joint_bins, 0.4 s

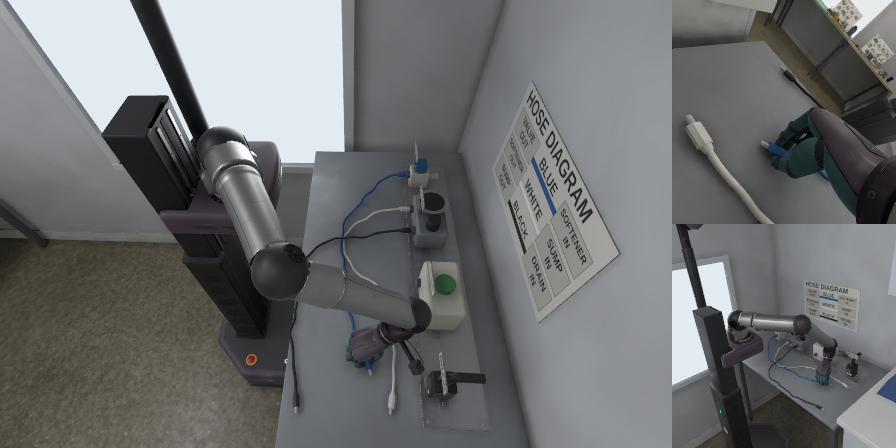R joints 60 90 46 71 100 -85 -8, 396 -331 16, 1 -2 -100, -96 -27 0, 16, tips 15 28 126, 21 57 126, 4 61 126, -12 59 122, -28 58 109. Torso joints 855. Base. Camera 364 -591 975, -6 60 -80, 100 5 -4

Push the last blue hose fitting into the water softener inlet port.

128 128 128 128 128 128 128 0 128 126 128 128 130 128 128 124 128 128 123 128 128 124 128 128 128 128 128
